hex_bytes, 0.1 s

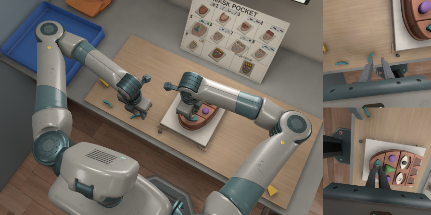R 27 1142 457, 0 100 0, 50 0 86, 10. L -185 1180 479, 0 100 0, 86 0 -51, 31. Base. Camera 1264, -7 92 39, 100 8 0

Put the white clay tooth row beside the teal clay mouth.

800800814800800800F16800800800800800800C2C800800800
